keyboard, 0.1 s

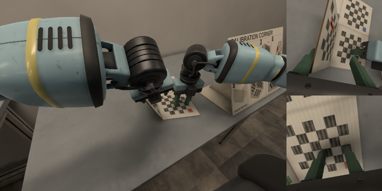R 170 362 371, 0 100 1, 99 0 16, 40. L 37 266 307, 18 82 54, 94 -30 16, 70. Base. Camera 377, 0 65 76, 100 0 0

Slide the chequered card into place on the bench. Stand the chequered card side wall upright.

L> x1
